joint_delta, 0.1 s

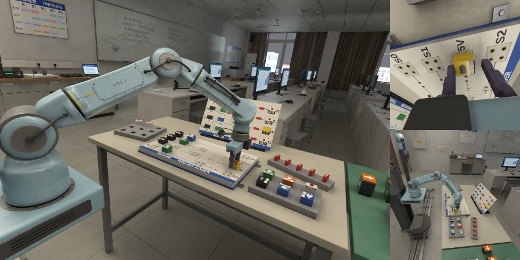R joints 19 60 -29 68 11 69 20, 606 -350 55, 0 0 -100, -100 -1 0, 46. Torso joints 506. Base. Camera -128 -613 415, 80 51 -31, 56 -83 7

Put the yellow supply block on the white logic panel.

R499495499499495508499500 B500500500
